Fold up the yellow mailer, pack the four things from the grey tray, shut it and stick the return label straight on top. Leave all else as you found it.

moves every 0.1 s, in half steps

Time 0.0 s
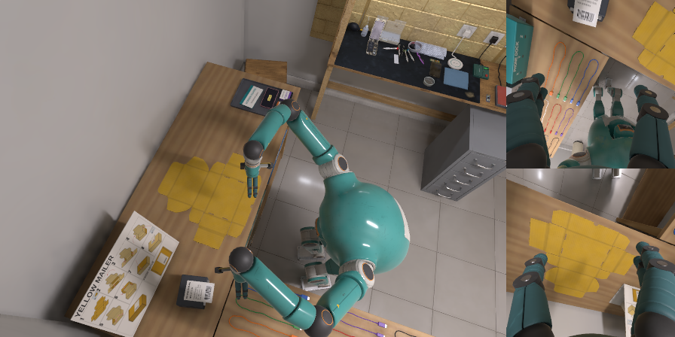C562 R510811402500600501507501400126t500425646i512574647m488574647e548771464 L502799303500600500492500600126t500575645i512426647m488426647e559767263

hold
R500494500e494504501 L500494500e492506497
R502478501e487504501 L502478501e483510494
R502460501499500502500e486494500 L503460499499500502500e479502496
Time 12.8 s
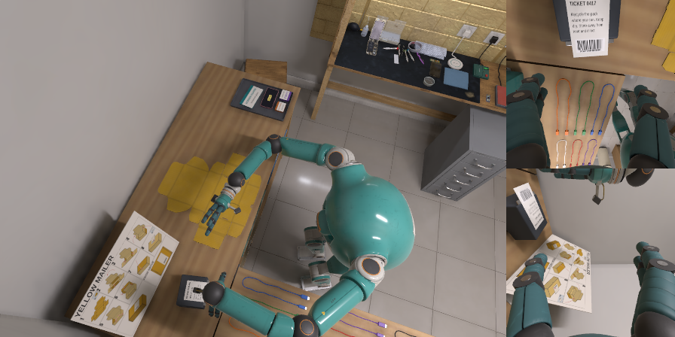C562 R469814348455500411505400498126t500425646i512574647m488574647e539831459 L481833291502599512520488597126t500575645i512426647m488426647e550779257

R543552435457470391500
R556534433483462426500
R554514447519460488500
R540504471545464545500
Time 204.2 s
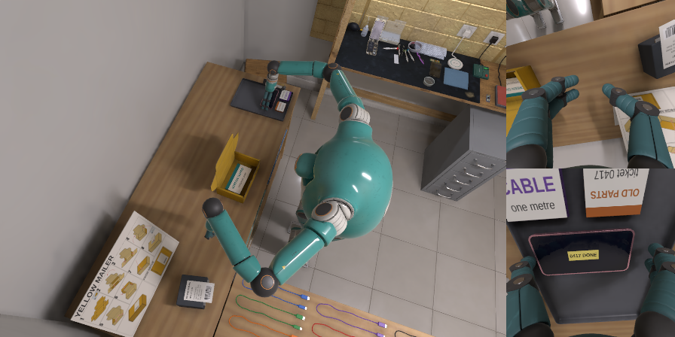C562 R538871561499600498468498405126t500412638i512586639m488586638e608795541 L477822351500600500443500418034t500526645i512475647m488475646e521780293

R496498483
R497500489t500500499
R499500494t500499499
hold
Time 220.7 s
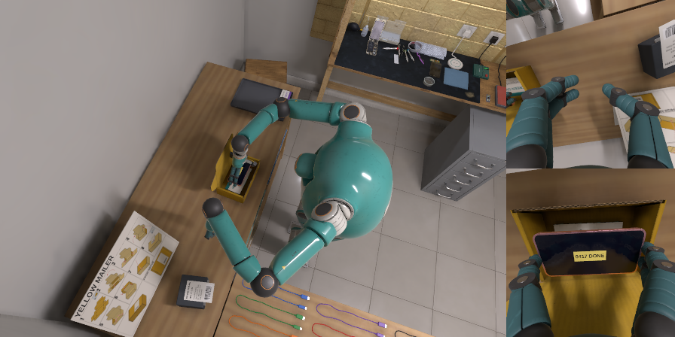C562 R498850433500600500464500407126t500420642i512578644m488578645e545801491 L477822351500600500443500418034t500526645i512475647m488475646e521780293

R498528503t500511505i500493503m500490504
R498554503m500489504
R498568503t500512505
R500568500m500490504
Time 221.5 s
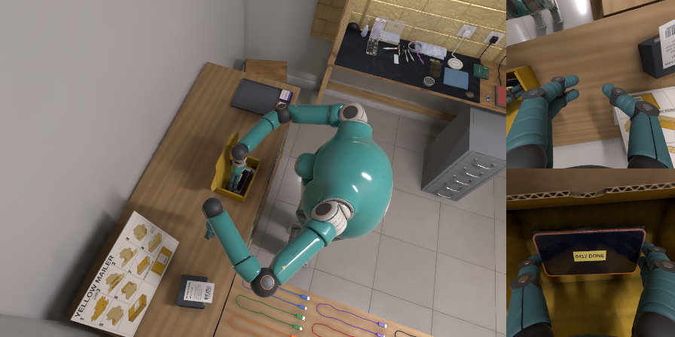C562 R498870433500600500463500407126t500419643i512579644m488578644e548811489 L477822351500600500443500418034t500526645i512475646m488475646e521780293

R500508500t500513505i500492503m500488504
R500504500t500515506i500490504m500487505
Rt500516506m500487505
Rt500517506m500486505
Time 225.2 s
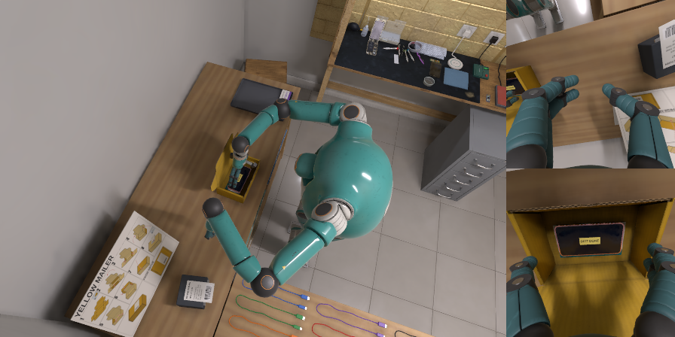C562 R498853433500600500463500407126t500414638i512586640m488585639e546803490 L477822351500600500443500418034t500526645i512475647m488475646e521780293

R503460499
R500482500
hold
hold
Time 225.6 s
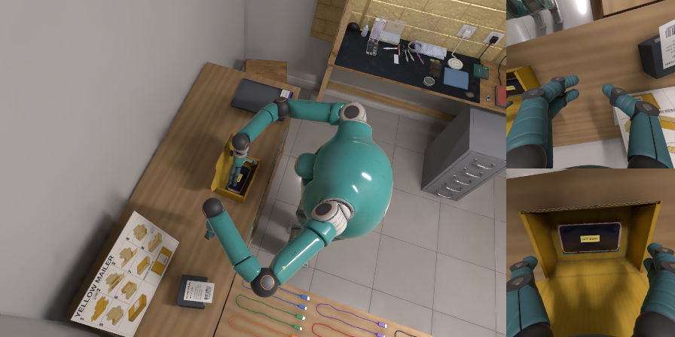C562 R498847433500600501463501407126t500414638i512586640m488585639e545800491 L477822351500600500443500418034t500526645i512475647m488475646e521780293

R521500542t500502502i500495503m500496503
R540500584499498502500t500509506i500488507m500489507e541502585
R549500603t500510507i500488507m500489507e552482606
R549498603t500511505i500489504m500488504e557476597
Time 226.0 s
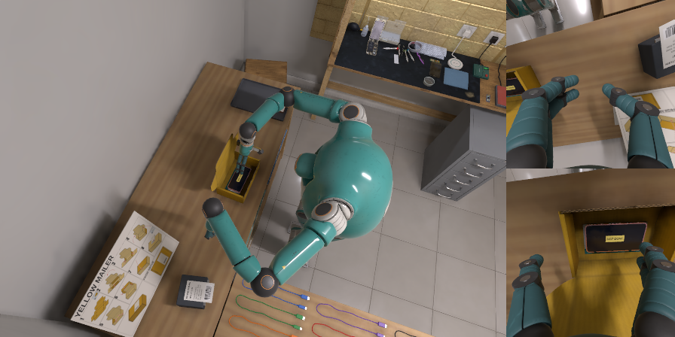C562 R507847450499600500464500407126t500422644i512575646m488576646e552799505 L477822351500600500443500418034t500526645i512475647m488475646e521780293

R548498601t500510503i500489502m500487502
R548498601t500508501i500487501m500488501
R548500601501498498500i500488500m500488500
R546498600t500504500i500489500m500489500
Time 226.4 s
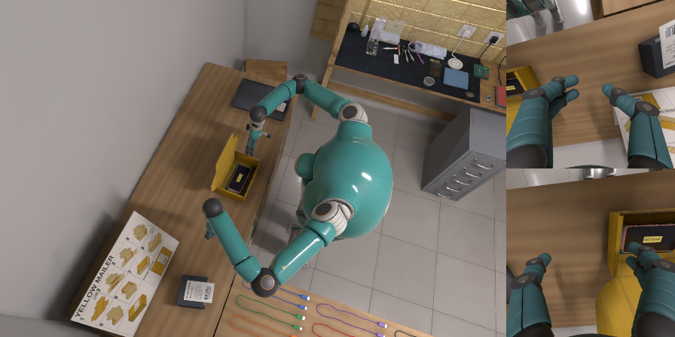C562 R517847471499600500464500407111t500431646i512560647m488560647e567797523 L477822351500600500443500418034t500526645i512475647m488475646e521780293

R546498600t500509500i500489500m500489500
R548500601t500510500i500490500m500490500
R548498601t500510500i500496500m500496500
R548498601502498501500t500509500i500496500m500496500
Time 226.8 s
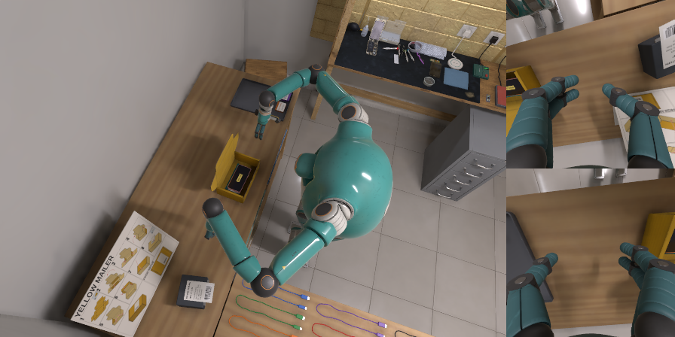C562 R526847490500600499464499407092t500442646i512550647m488550647e586793535 L477822351500600500443500418034t500526645i512475647m488475646e521780293

R545498601t500508500
R546498600t500500499i500497500m500497500
R547498602501500498500t500511500i500488499m500487499
R548500601t500503500i500499500m500499500
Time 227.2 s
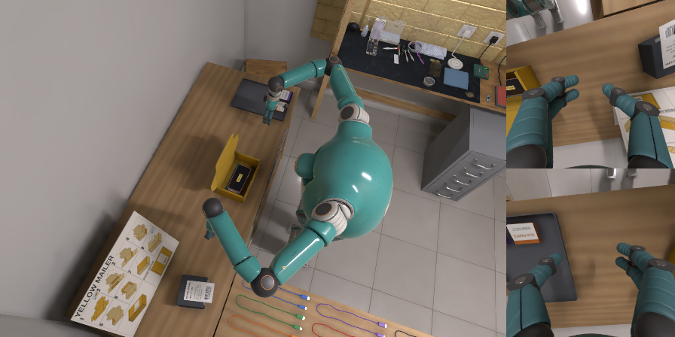C562 R538846515500600500465500406075t500451646i512543647m488543646e606785542 L477822351500600500443500418034t500526645i512475647m488475646e521780293

R547500602t500510500i500495500m500495500
R546502600502498501500t500499499i500505500m500506500
R546508600i500504500
R546518597
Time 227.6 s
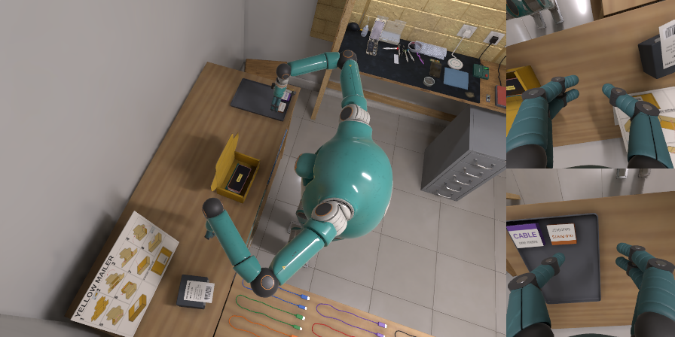C562 R547847533499600500466500406076t500453645i512546647m488546647e621776543 L477822351500600500443500418034t500526645i512475647m488475646e521780293

R542538592t500498500
R536554579
R521542546
R507516516
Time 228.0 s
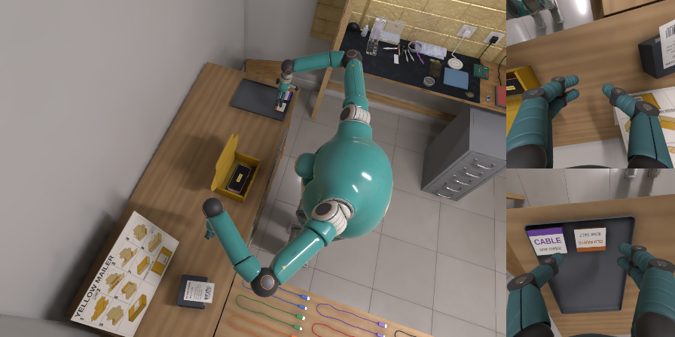C562 R555856549500600499466499406080t500451645i512547647m488548646e626775542 L477822351500600500443500418034t500526645i512475647m488475646e521780293

hold
hold
hold
hold
R501528494
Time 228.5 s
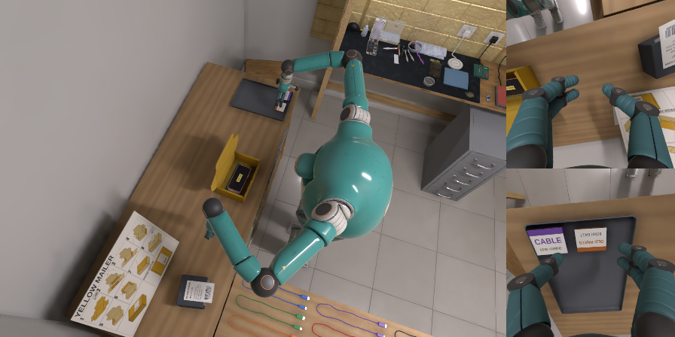C562 R555856549500600500466500406080t500451645i512547647m488548646e626775542 L477822351500600500443500418034t500526645i512475647m488475646e521780293

R500554488
R501562491
R499552497
R500540500
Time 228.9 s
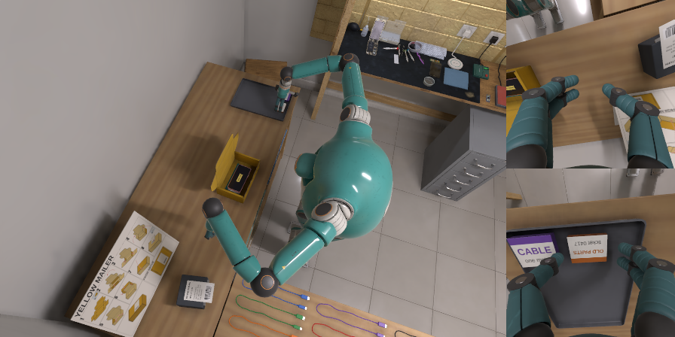C562 R555866548500600500466500406080t500451645i512548647m488548646e625782543 L477822351500600500443500418034t500526645i512475647m488475646e521780293

R500528500
R500520500
R500514500
hold
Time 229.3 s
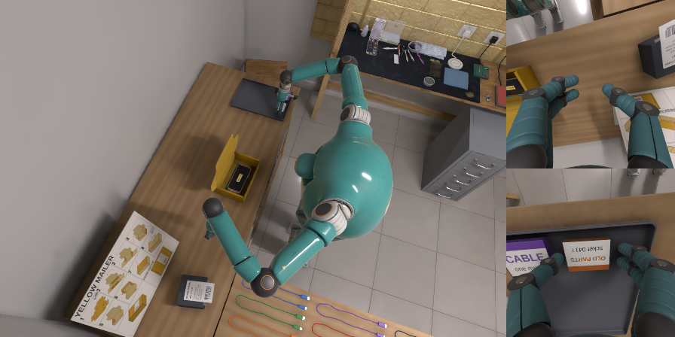C562 R555872548500600500466500406080t500451645i512548647m488548646e624785543 L477822351500600500443500418034t500526645i512475647m488475646e521780293

hold
Rt500505500i500496500m500496500
R500504500t500513500i500488500m500488500
Ri500488500m500488500
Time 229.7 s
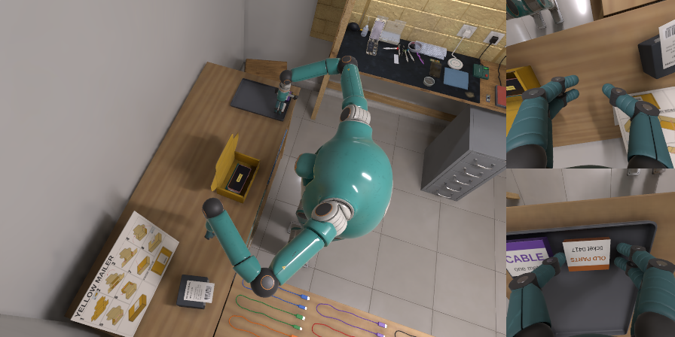C562 R555872548499600500466500406068t500457645i512543646m488541647e624785543 L477822351500600500443500418034t500526645i512475647m488475646e521780293

Rt500503500i500497500m500498500
Rt500507500i500493500m500495500
Rt500512498i500491499m500491499
Rt500513498i500490499m500490499
Rt500514498i500488499m500488499
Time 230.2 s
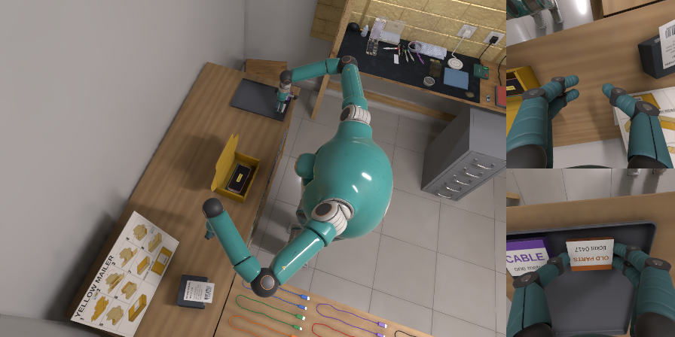C562 R555872548500600500466500406059t500462645i512538646m488538647e624785543 L477822351500600500443500418034t500526645i512475647m488475646e521780293

Rm500488498
Rt500514498
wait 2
R502500501
R502496501
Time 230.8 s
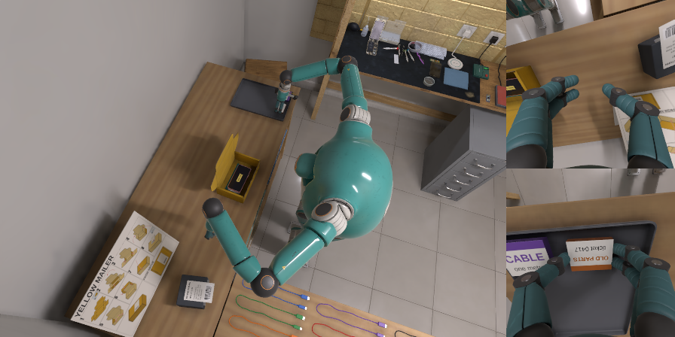C562 R555872548500600500466500406058t500462645i512538646m488537646e624785543 L477822351500600500443500418034t500526645i512475646m488475646e521780293

R500492500
R498482499
R498446496
R496410488
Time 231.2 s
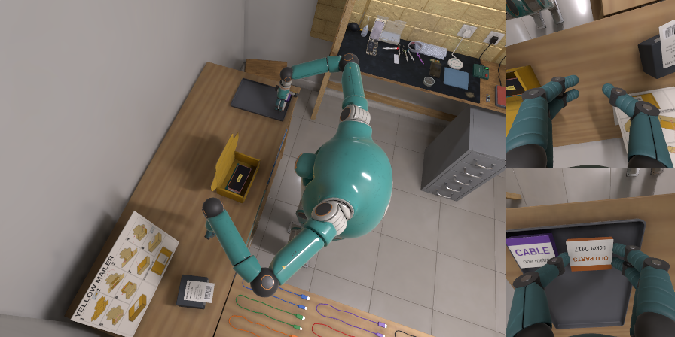C562 R554864547499600500466500406058t500462645i512537646m488537646e625781543 L477822351500600500443500418034t500526645i512475647m488475646e521780293

R487400468
R477414446
R464440426
R456466411
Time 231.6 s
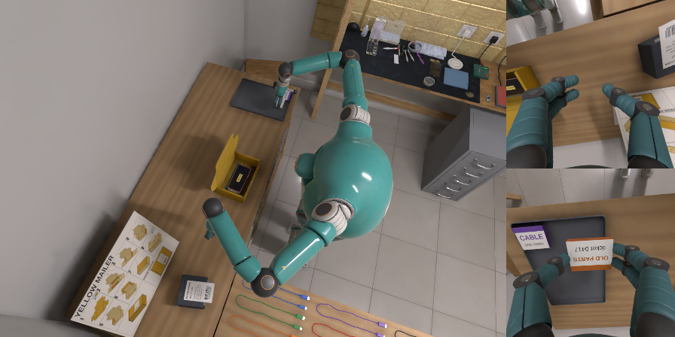C562 R548848534499600500466500406058t500462645i512537646m488537646e623776543 L477822351500600500443500418034t500526645i512475647m488475646e521780293

R453488402e442534502
R452498399498502499500
R452504399
R452506399
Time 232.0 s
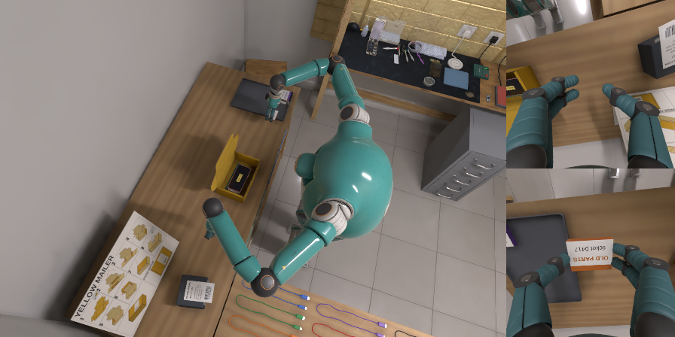C562 R538847513500600500465500406058t500462645i512537646m488537646e609784542 L477822351500600500443500418034t500526645i512475647m488475646e521780293

R452504399498500499500
R452504399
R452504399
R452506399497502501500
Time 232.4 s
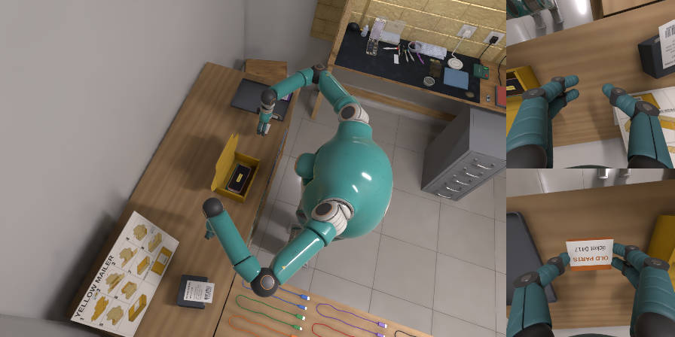C562 R527848491500600500465500406058t500462645i512537646m488537646e590794537 L477822351500600500443500418034t500526645i512475647m488475646e521780293

R452504399
R452506399500502500500
R452504399
R452504399
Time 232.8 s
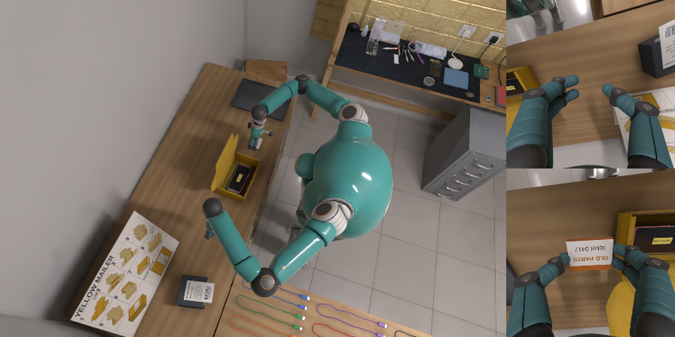C562 R517849470500600500464500407058t500462645i512537646m488537646e571799525 L477822351500600500443500418034t500526645i512475647m488475646e521780293

R452504399
R452504399
R452504399497502501500
R452504399
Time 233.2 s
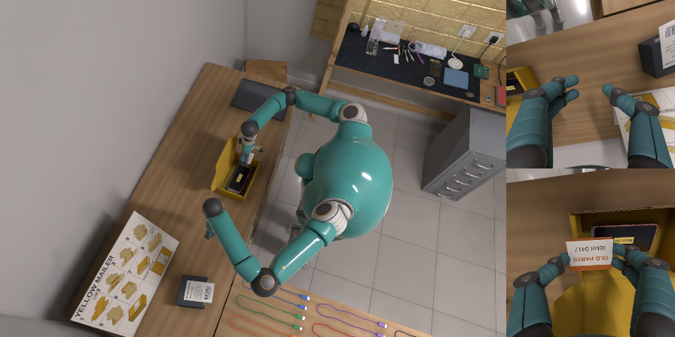C562 R506850448500600500463500407058t500462645i512537646m488537646e555801508 L477822351500600500443500418034t500526645i512475646m488475646e521780293

R452504399
R457504407
R472502443500500500500
R491500480
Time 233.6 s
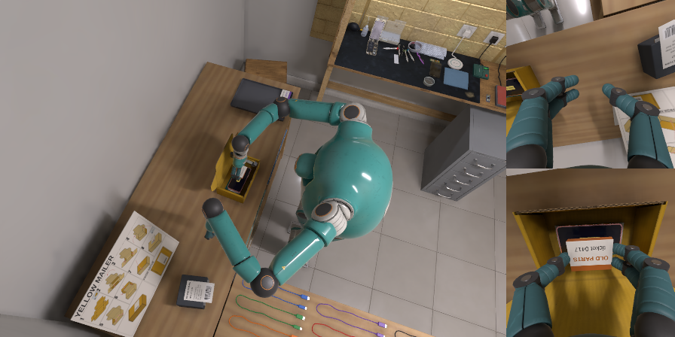C562 R498850433500600500463500407058t500462645i512537646m488537646e545801491 L476822351500600500443500418034t500526645i512475647m488475646e521780293

hold
hold
hold
hold
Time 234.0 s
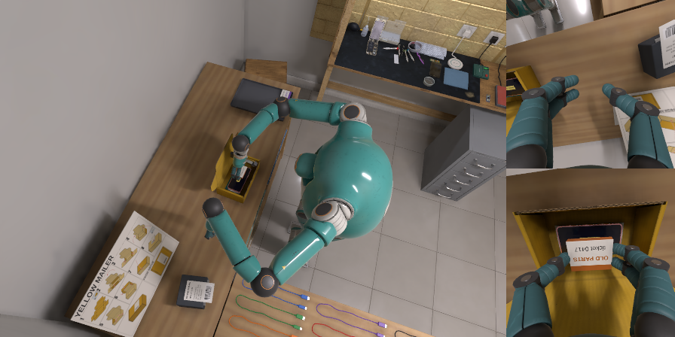C562 R499850433500600500463500407058t500462645i512537646m488537646e545801491 L477822351500600500443500418034t500526645i512475647m488475646e521780293

R496530502
R492558505
R493570503
R497564501
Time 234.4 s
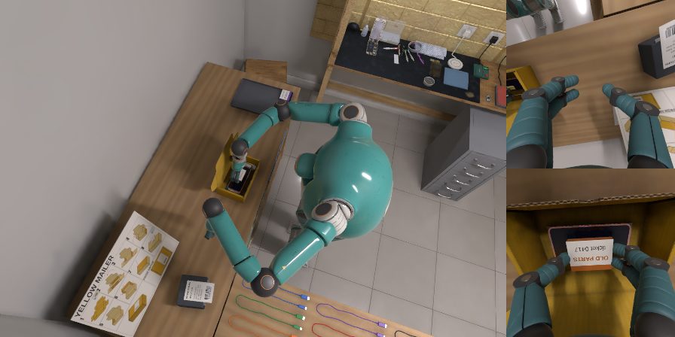C562 R498860434500600500463500407058t500462645i512537646m488537646e546805490 L477822351500600500443500418034t500526645i512475647m488475646e521780293

R500550500
R501532498
R500518500
R500512500
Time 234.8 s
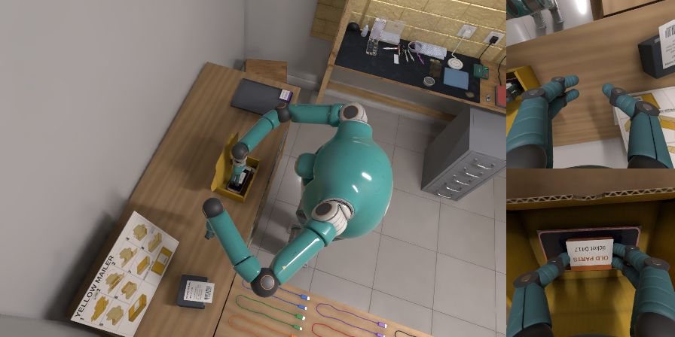C562 R498868433500600500463500407058t500462645i512537646m488537646e548809489 L477822351500600500443500418034t500526645i512475647m488475646e521780293

hold
hold
hold
hold
R500500500500500500500
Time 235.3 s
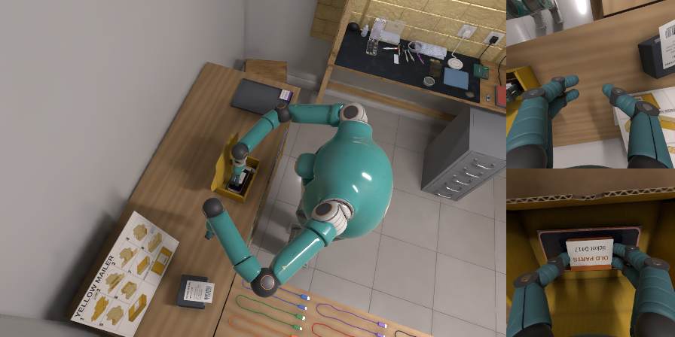C562 R498868433500600501463501407058t500462645i512537646m488537646e547809489 L477822351500600500443500418034t500526645i512475646m488475646e521780293

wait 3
Rt500512498i500491499m500490499
R500504500t500505500i500496500m500496500
R500506500t500499500i500501500m500501500
Rt500498500i500502500m500502500
Rt500497500i500503500m500503500
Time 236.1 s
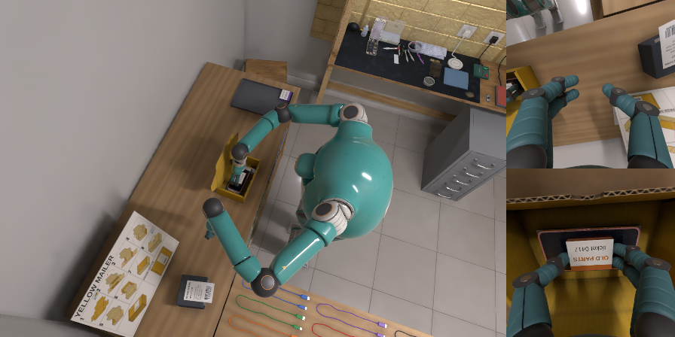C562 R497868433500600501463501407062t500460645i512539646m488539646e547809489 L477822351500600500443500418034t500526645i512475647m488475646e521780293

R501506503t500496500i500504500m500504500
Rt500493500i500506500m500506500
Rt500493500i500506500m500506500
Rt500493500i500506500m500505500
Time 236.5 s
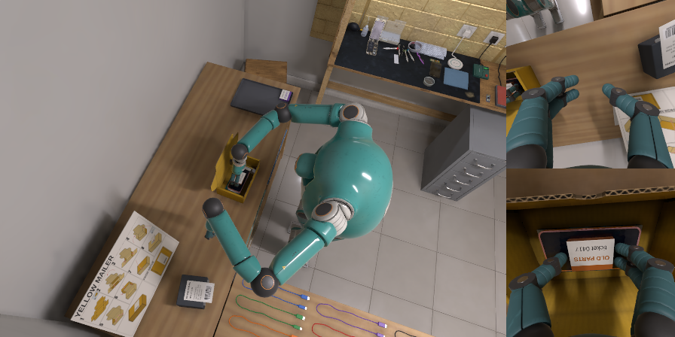C562 R497868434500600501463501407071t500455645i512544646m488544646e547809489 L477822351500600500443500418034t500526645i512475647m488475646e521780293

Rm500504500
hold
Rt500497501
Rt500498501i500502501
Rt500499501i500501501m500500501
Rt500504500i500497500m500497500
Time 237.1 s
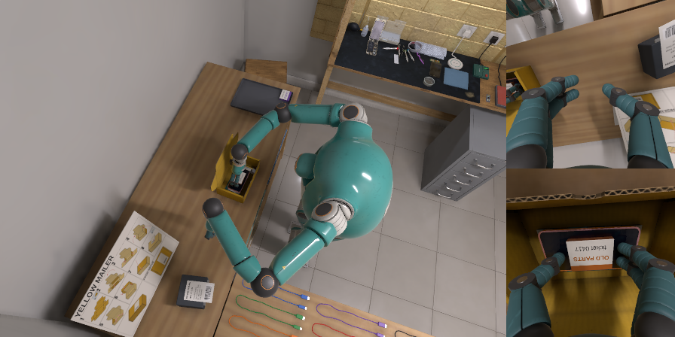C562 R497868433500600501463501407077t500452646i512547647m488547647e547809489 L477822351500600500443500418034t500526645i512475647m488475646e521780293

Rt500509500i500492500m500493500
R502504501t500514499i500488500m500489500
Rt500514499i500489500m500490500
R500502500t500507500i500495500m500495500
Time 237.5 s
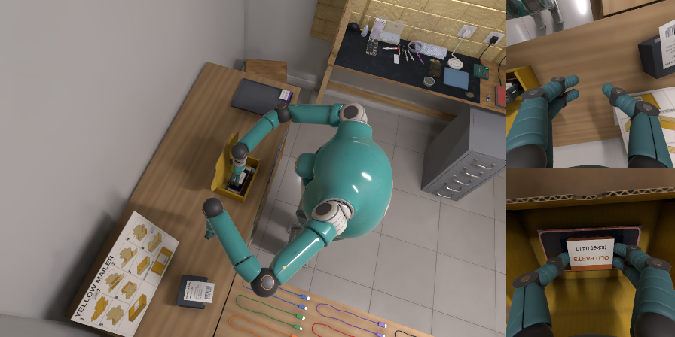C562 R498868433500600501463501407060t500462645i512539647m488539647e547809489 L477822351500600500443500418034t500526645i512475647m488475646e521780293

R500484500i500495500m500496500
R503458499t500499500i500499500m500499500
R503424499
R504404498
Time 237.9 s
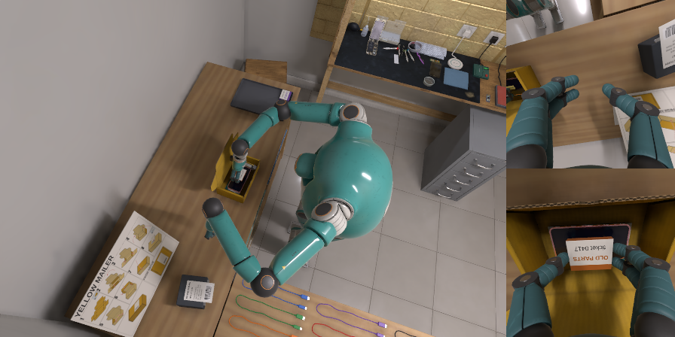C562 R498856433500600501463500407062t500460645i512539647m488539647e546805490 L477822351500600500443500418034t500526645i512475647m488475646e521780293

R505420496
R504454498498500499500
R502482501
hold
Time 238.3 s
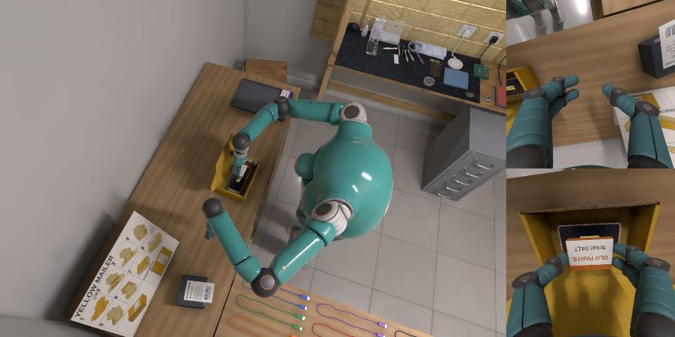C562 R499847433500600500463500407062t500460645i512539647m488539647e545800491 L477822351500600500443500418034t500526645i512475647m488475646e521780293

R500500500
hold
R501500503
R516500536
R535500576500498500500t500499500i500501500m500501500
R545500599t500498500i500502500m500502500
